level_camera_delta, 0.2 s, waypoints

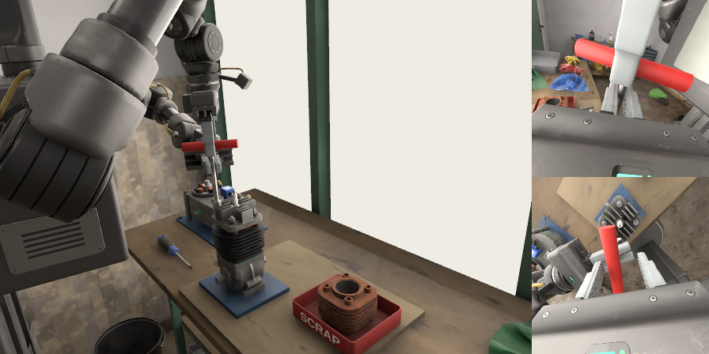R -130 200 802, 0 100 -1, 7 -1 -100, 55. L -128 243 793, 24 0 -97, -97 0 -24, 9. Base. Camera 565, -2 32 95, 100 6 0

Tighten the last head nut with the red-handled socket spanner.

R500500500501500500460 L500500500500500500499 B500500500
